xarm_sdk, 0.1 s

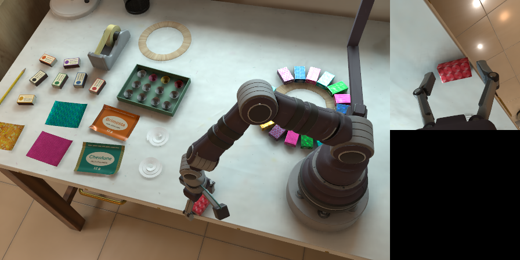R 265 94 17, 0 0 -100, 36 93 0, 68. Camera 109 381 851, 23 -48 -85, -95 -28 -10
arm.set_servo_cartesian([265.4, 93.9, 16.7, 179.9, -0.1, 159.2])
arm.set_gripper_position(628)

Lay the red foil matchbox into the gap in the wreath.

arm.set_servo_cartesian([265.3, 94.1, 16.9, 179.9, -0.1, 159.2])
arm.set_gripper_position(378)
